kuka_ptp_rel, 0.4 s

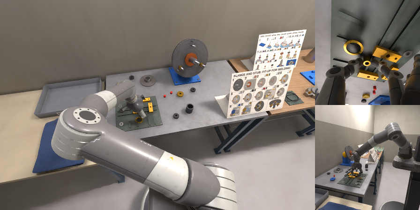R joints -78 63 -58 104 40 51 -45, 541 265 896, 17 -19 -97, 86 50 5, 21, tips 0 -24 176, 30 124 157, 0 20 179, -30 124 157. Torso joints 834. Base. Head 0 54. Camera 13 157 1694, 59 0 -81, 0 -100 0

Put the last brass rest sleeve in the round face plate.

GRIP(4.1)
SET_thumb({thumb_x 0.0, thumb_y 4.9, thumb_z -1.8})
SET_index({index_x 0.0, index_y -5.2, index_z 5.2})
SET_middle({middle_x 0.0, middle_y -9.3, middle_z -4.2})
SET_ring({ring_x 0.0, ring_y -6.1, ring_z 5.1})
